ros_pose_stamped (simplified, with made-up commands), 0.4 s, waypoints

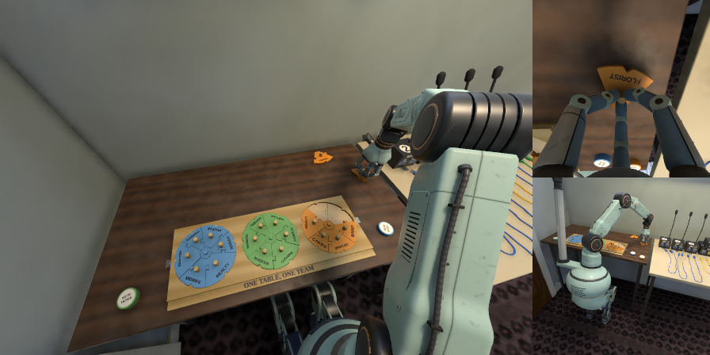R 463 -324 811, 1 0 -100, -52 -85 0, 7, tips 0 -11 146, 11 6 147, -9 5 146. Base. Head -13 50. Camera 65 193 1367, 63 -14 -76, -22 -98 0
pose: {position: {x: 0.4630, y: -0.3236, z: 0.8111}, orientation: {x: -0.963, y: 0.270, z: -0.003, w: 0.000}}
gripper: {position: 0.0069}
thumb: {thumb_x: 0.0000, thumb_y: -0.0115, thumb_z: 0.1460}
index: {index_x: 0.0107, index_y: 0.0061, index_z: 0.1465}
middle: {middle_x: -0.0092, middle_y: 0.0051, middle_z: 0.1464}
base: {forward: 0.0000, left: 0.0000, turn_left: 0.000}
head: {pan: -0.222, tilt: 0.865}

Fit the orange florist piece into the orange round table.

pose: {position: {x: 0.4610, y: -0.3200, z: 0.8526}, orientation: {x: -0.963, y: 0.270, z: -0.003, w: 0.000}}
gripper: {position: 0.0000}
thumb: {thumb_x: 0.0000, thumb_y: 0.0037, thumb_z: 0.1379}
index: {index_x: -0.0097, index_y: -0.0055, index_z: 0.1331}
middle: {middle_x: 0.0108, middle_y: -0.0060, middle_z: 0.1325}
base: {forward: 0.0000, left: 0.0003, turn_left: 0.000}
